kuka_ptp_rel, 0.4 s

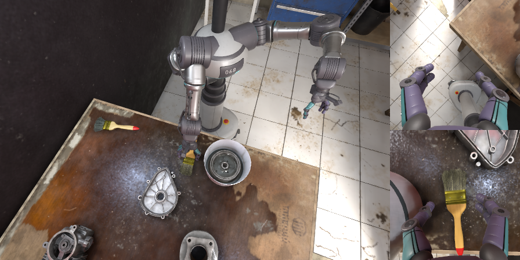R joints 145 0 -21 116 13 -13 102, 340 -306 65, 26 -22 -94, -65 -76 0, 58, tips 0 -35 96, 8 34 97, -8 34 97. L joints 119 36 79 86 97 82 -46, 431 149 193, 38 -4 -93, -8 -100 0, 59, tips 0 35 96, 8 -35 97, -8 -34 97. Torso joints 174. Camera 556 -371 796, -38 17 -91, 44 90 -1

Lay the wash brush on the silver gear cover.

R: PTP_REL {A1 -1.17, A2 0.44, A3 0.33, A4 0.02, A5 0.21, A6 1.31, A7 -0.08}
R: GRIP(58.8)
L: GRIP(58.9)
